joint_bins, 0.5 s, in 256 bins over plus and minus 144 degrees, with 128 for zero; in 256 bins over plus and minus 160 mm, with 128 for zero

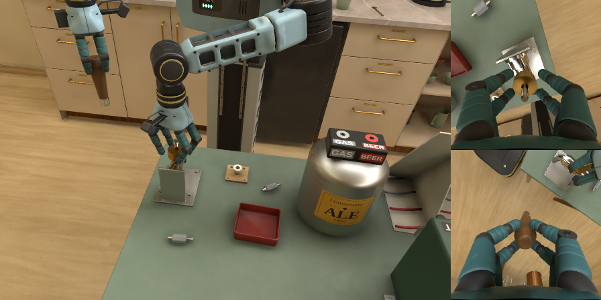R joints 94 48 -77 100 -84 105 -165, 474 -206 1107, 0 0 -100, 78 62 0, 11, tips 19 -14 130, 19 13 130, -19 12 130, -19 -13 130. L joints 92 6 -104 66 -83 78 -47, 524 -8 949, 0 0 -100, -29 -96 0, 36, tips 19 26 131, 19 -26 131, -19 -26 131, -19 26 131. Torso joints 738. Camera 1074 232 1464, -74 -16 -65, -25 97 4

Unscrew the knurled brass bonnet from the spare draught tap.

128 128 128 128 128 128 128 1 128 128 128 128 128 128 128 128 128 128 128 128 128 128 128 128 128 128 128 60 128 123 128 128 132 128 128 132 128 128 123 128 128
